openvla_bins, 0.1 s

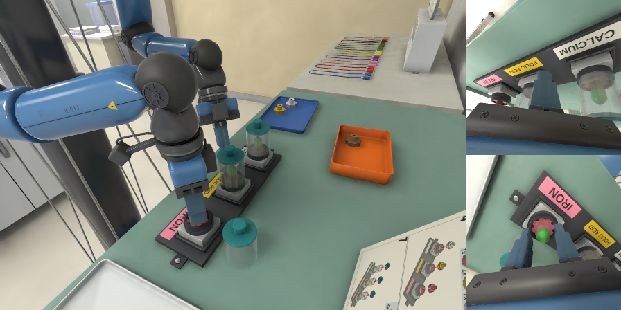R -67 92 439, 7 81 58, -32 -53 78, 38. L -19 -8 600, 19 97 16, 95 -22 21, 0. Base. Camera 403, -7 -81 -58

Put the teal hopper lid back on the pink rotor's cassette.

133 124 121 129 130 125 103 128 128 128 128 128 128 0 128 128 128
